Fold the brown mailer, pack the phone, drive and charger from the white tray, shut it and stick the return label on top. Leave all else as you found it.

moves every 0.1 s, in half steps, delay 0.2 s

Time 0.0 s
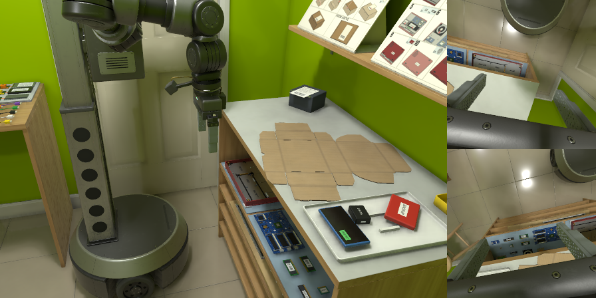C529 R494609457500600500473500596110e437522442 L486607609500600500473500596110e465497654

hold
R501502502
R504506505
R507516510503498497500e502520493
R514528519505494494500e505536488
R523538526506492494500e514552485
R533546538506490492500e524566484
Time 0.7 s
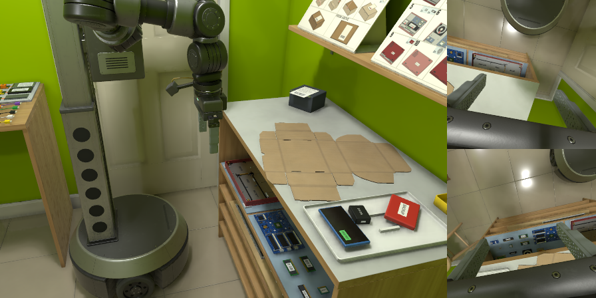C529 R495612458501600501472499596110e438526440 L486607609500600500473500596110e465497654

R543550549507488489500e534574487
R552554565508484487500e544580493
R563552581508480485500e556582499
R573548599507476483500e574588508
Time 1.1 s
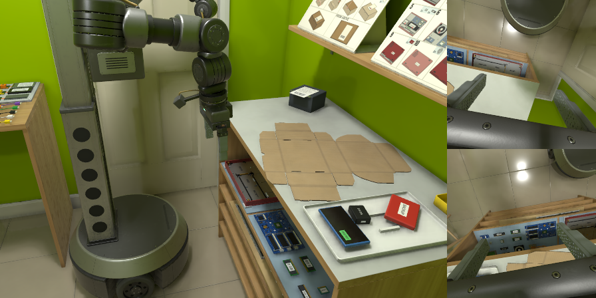C529 R502621466507600506465497593110e445540438 L486607609500600500473500596110e466497654

R578540616507472481500
R579528632507468481500
R571518647507462481500e606564544
R560506659505456484500e612540557
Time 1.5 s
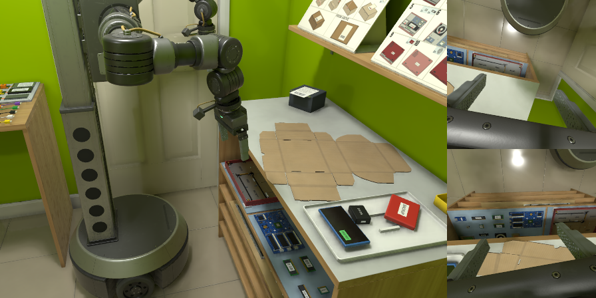C529 R517630486517598513448497586110e461558441 L486607609500600500473500596110e465497654

R545496662505452488500e613518567
R525490660502448493500e612502576
R507486651499446496500e605480580
R495482631495446497500e596466585
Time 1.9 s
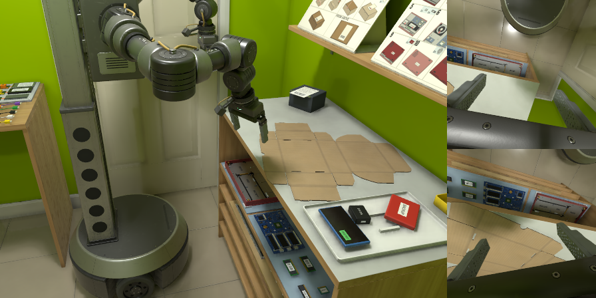C529 R528631522519595524421501562110e484563454 L486607609500600500473500596110e466497654

R487480613491448497500e586450588 Le499500498
R482478589487452498500e571440587
R484476568482456497500e560430584
R488476550480460496500e547426577
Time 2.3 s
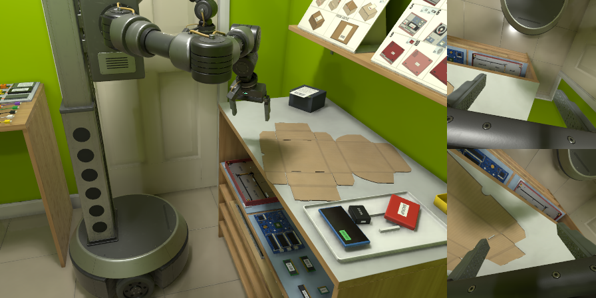C529 R527628543513596524406505534110e502554472 L487607609500600500473500596110e465497654

R492478534479466494500e535426571
R494478521479472494500e524430564
R497478509482476495500e514440552
R499480504484482497500e508446546
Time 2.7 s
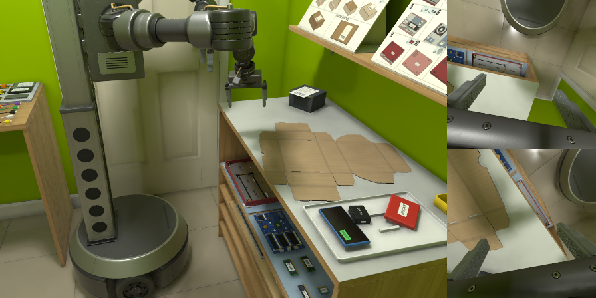C529 R525624553511598514401510507110e510539487 L487607609500600500473500596110e465497654

R502486499488488495500e504458532
R502490499491492497500e503472524
Re502486512
R500498500498498501500
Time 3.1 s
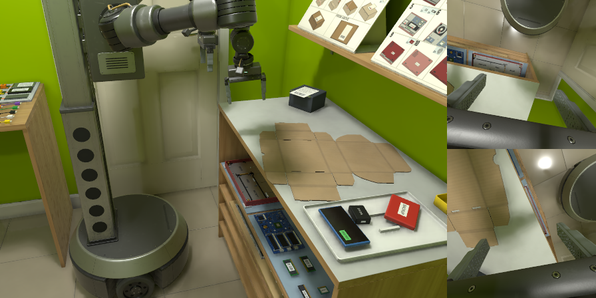C529 R525620553513599505401514494110e511531494 L486607609500600500473500596110e465497654

hold
hold
B499500497
B497500485
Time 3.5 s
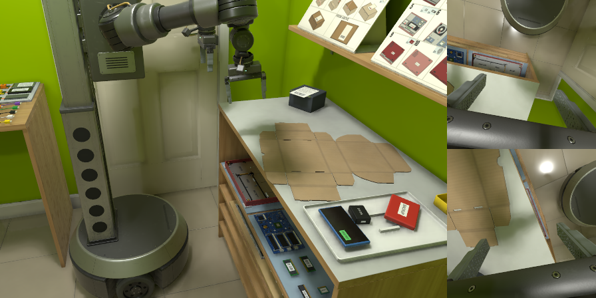C529 R525620553513599504401513492110e511530494 L486607609500600500473500596110e466497654

B493500470
R496500495 B491500462
R496498493 B493500468
B497500484
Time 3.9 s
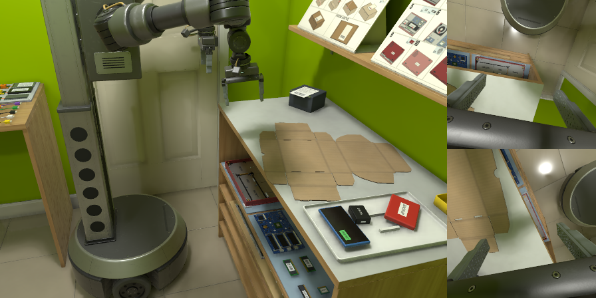C529 R520620543513599503401513500110e501530485 L486607602500600500480500598110e468497648

R504500507 B499500497
B500500500
B499500498
B499500495
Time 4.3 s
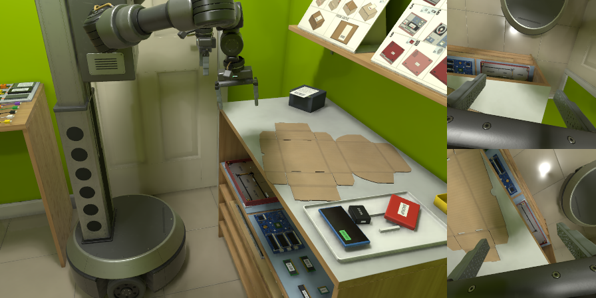C529 R518620539513599502401513503110e497530482 L485607599500600500483500599110e469497645

B498500493
B498500491
B498500490
B498500489
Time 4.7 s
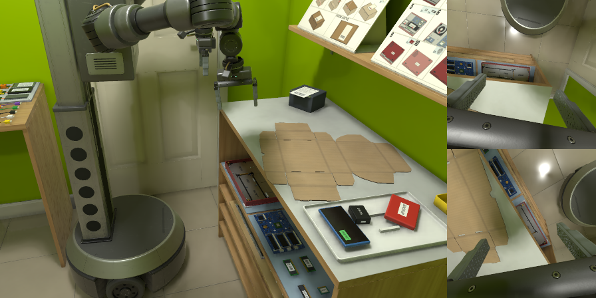C529 R516620536514599502401513505110e495530480 L484607596500600500485500599110e469497644

B497500488
B497500487
B497500486
B496500485
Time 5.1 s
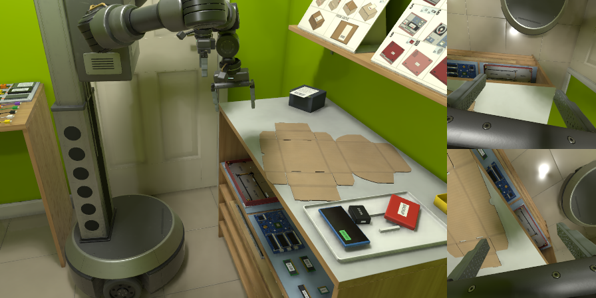C529 R513620532514599502401513508110e490530476 L484607593500600500488500599110e470497641

L501500502 B496500484
B496500483
B496500483
B496500483
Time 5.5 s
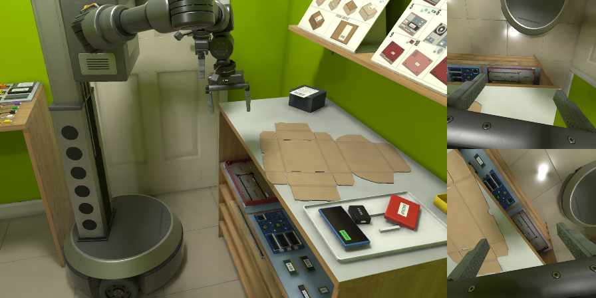C529 R509620526514599501402513513110e483530471 L482607589500600500493500600110e471497637

B496500483
B496500482
B496500482
B496500482
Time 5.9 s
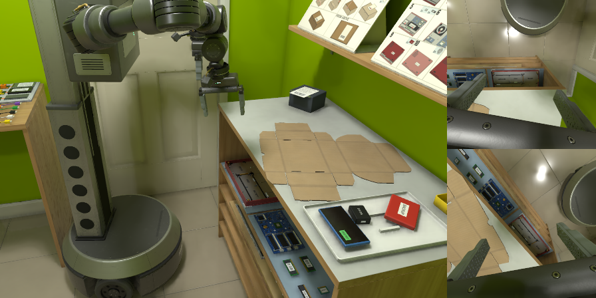C529 R503620519514599500403513518110e475530466 L480607583500600500498500600110e472497632

B496500483
B496500483
B496500484
B497500484
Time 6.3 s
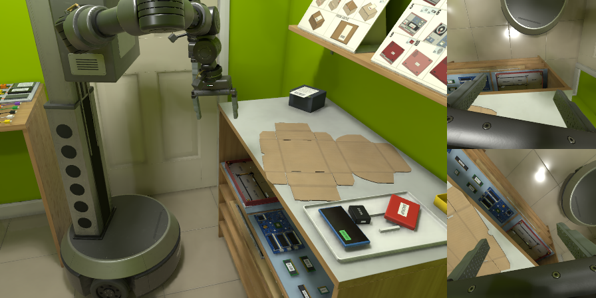C529 R498620513514599500404513523110e467530461 L478607578500600500504500600110e472497627

B497500485
B497500486
B497500487
B497500488
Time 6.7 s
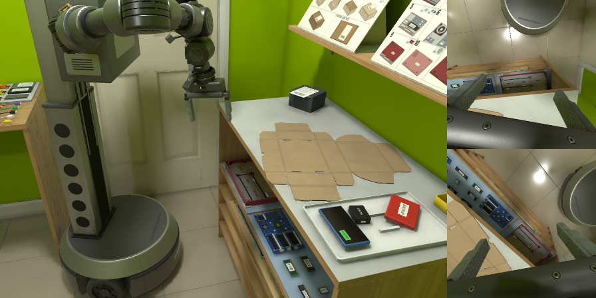C529 R493620508514599499405513527110e459530458 L477607574500600500508500600110e473497623

B497500490
B498500491
B499500492
B499500493
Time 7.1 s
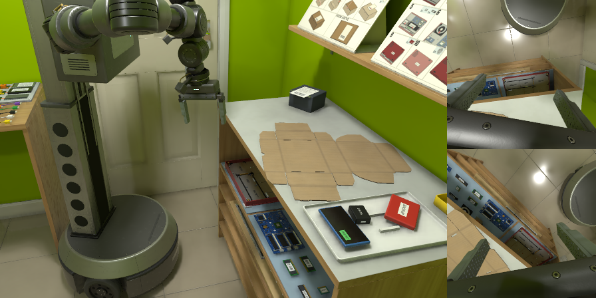C529 R489620504514599499406513531110e454530455 L475607571500600500512500599110e473497620

B499500495
hold
B499500499
hold
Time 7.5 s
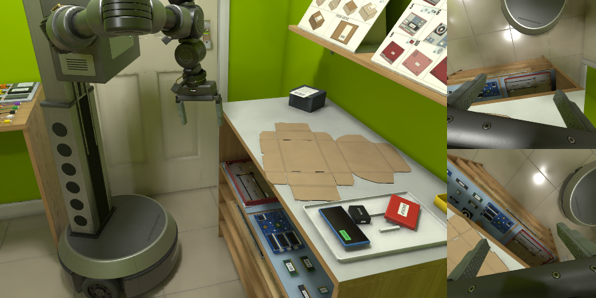C529 R488620503514599498406513532110e452530454 L474607569500600500513500599110e473497619

hold
hold
hold
hold
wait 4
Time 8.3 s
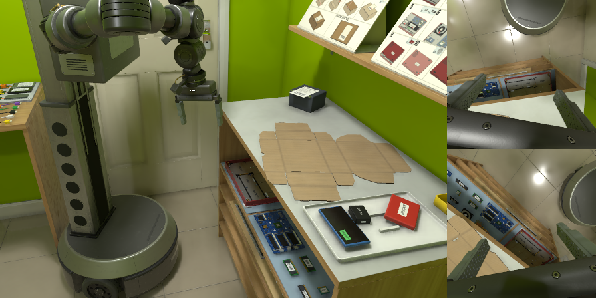C529 R488620503514599498406513532110e451530454 L474607569500600500513500599110e473497619

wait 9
L500500500500456500500
L500500500500412500500
L500500500500388500500
L500500500500384500500e513512508
L501500502500384500500
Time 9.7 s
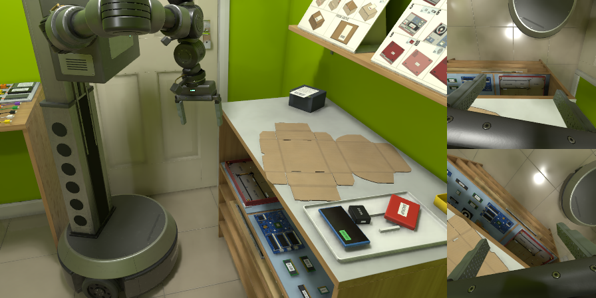C529 R487620503514599498406513532110e451530454 L474607569500600500476500597110e475499620

L498500501500384500500
L498500501500386500500
L500500500500386500500e512512505
L503500501500386500500
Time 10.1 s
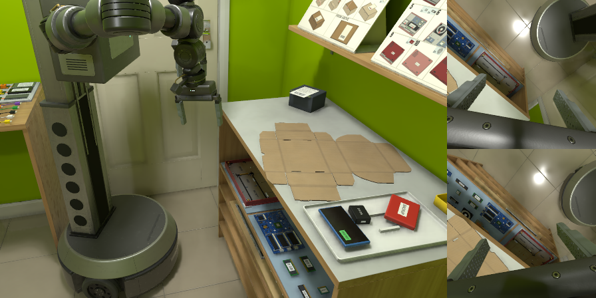C529 R487620503514599498406513532110e451530454 L474607569500600500413500550110e478502622

L500498500500386500500
L500500500500384500500
L500500500500384500500e509512503
L500500500500384500500
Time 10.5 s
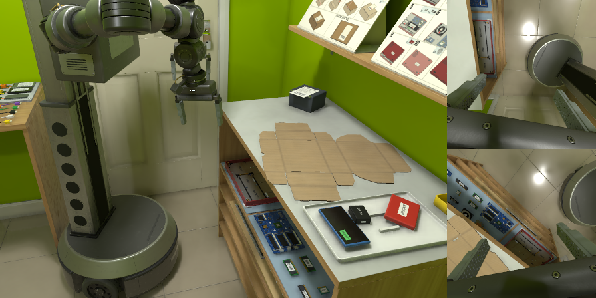C529 R487620503514599498406513532110e451530454 L474607570500600500407500464110e481505623

L498500501502386499500
L498500501502386499500
L500500500500386500500e509514503
L500500500500386500500
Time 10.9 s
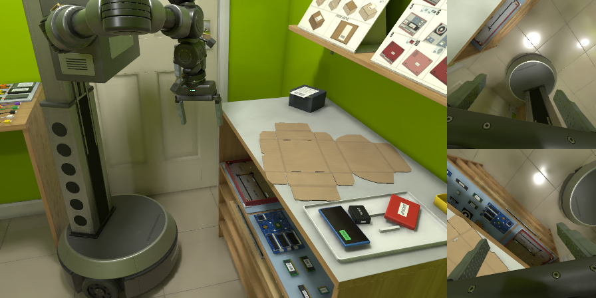C529 R487620503514599498406513532110e451530454 L474607569500600500461500408110e483508624

L501500502500384500500
L500500500500386500500
L500500500500392500500e507512502
L500500500500430500500
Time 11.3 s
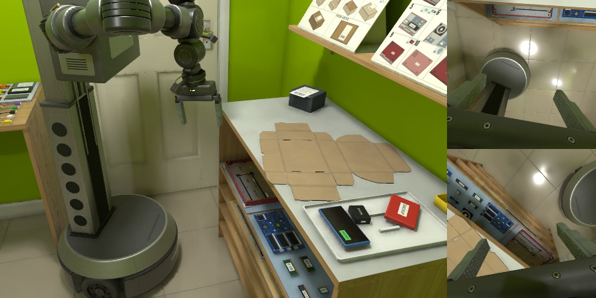C529 R487620503514599498406513532110e451530454 L474607570500600500539500408110e485511625

L498500501
L498500501500496500500
hold
hold
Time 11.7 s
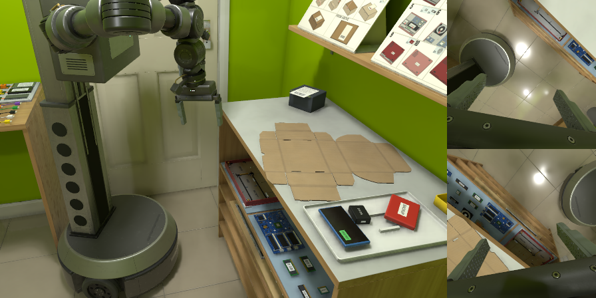C529 R487620503514599498406513532110e451530454 L474607569500600500565500424110e485512625

B500500498
B500500491
B501500481
B502500471
R499500496 L499500496 B502500462
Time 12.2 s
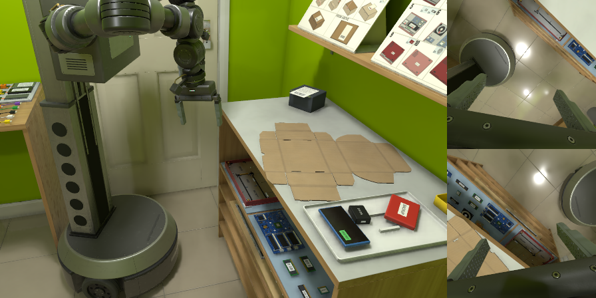C529 R486620501514599498407513534110e448530452 L474607568500600500563500423110e487512622

B502500454
R497500499 B503500447
B503500439
R497500499 B503500433
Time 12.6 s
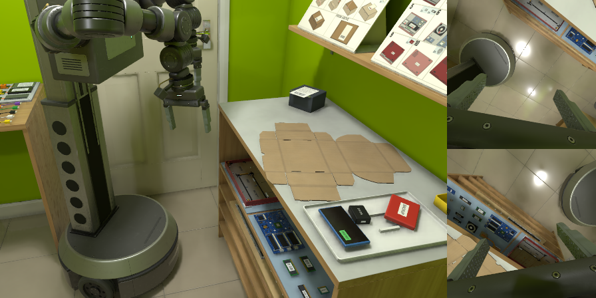C529 R474620486513599496413513547110e430530444 L471607554500600500552500414110e491512607

B504500428
L497498499 B504500423
B504500421
B504500418
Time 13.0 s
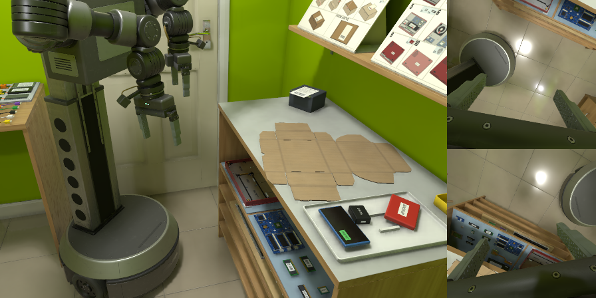C529 R455620470512599494423513562110e400530436 L465607537500600500535500406110e495512582

B504500419
B504500419
L500500500 B504500421
B504500423
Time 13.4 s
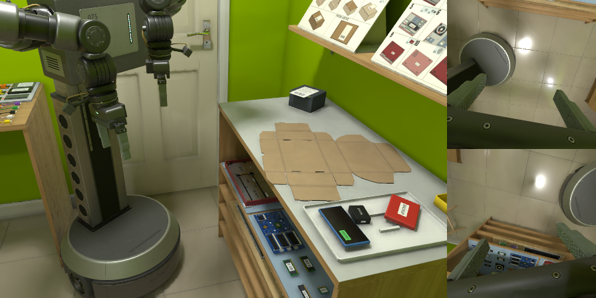C529 R422620453510599491442513581110e364530435 L450607515500600500508500400110e492512554

B504500428
B503500433
B503500439
B503500447
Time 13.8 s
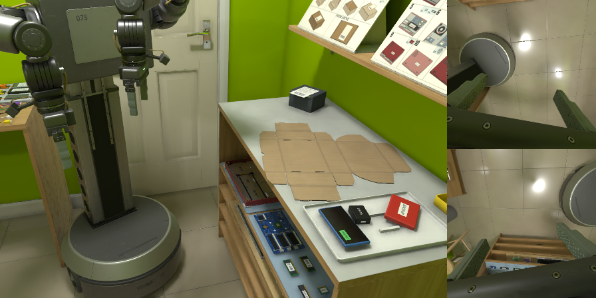C529 R394620447508599489461513591110e333530441 L435607501500600500486500401110e483512530

R503498501 L501500502 B503500456
L503500501 B502500464
B501500473
R503500501 B501500482
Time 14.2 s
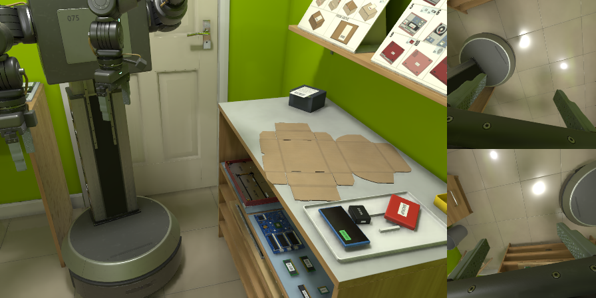C529 R377620446507599488473513595110e314530449 L424607494500600500474500403110e475512515

R503500501 L503500503
B504500498
B512500501
B524500500
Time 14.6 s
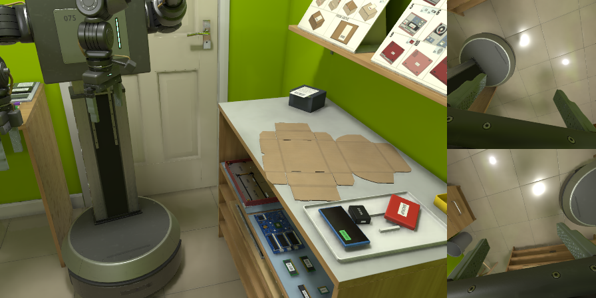C529 R371620446506599488478513597110e311530450 L420607492500600500469500405110e474512512

B534500500
B543500499
B552500499
L501500497 B557500499
